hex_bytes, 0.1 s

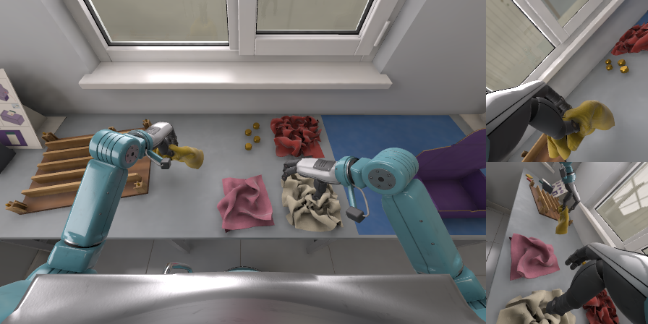R 158 482 243, -6 100 4, -76 -8 64, 80, tips 15 -1 125, 21 94 126, 4 94 125. L -221 484 379, 3 98 20, -14 20 -97, 7, tips 15 -28 125, 22 -51 126, 3 -50 126. Base. Head 0 56. Camera 1426, 0 83 56, 100 0 0

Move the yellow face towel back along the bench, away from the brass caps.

8008008008008008002C080080080080080080080080080083A8E881E7CE8117FFFFF800800800800800800800800800800800800800800
